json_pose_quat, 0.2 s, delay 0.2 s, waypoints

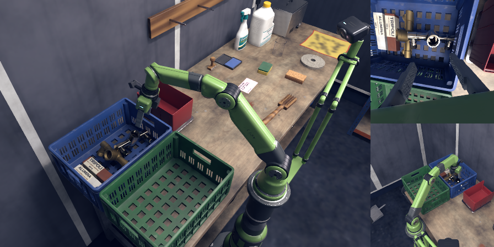R 525 165 217, 19 15 -97, 35 -93 -7, 74. Camera -122 702 1047, 43 -54 -72, -76 -64 3
{"arm": {"position": [0.525, 0.165, 0.217], "rotation": [0.057, -0.977, -0.174, -0.109], "gripper": 0.074}}

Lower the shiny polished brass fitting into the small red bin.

{"arm": {"position": [0.568, 0.180, 0.156], "rotation": [0.071, -0.975, -0.193, -0.083]}}
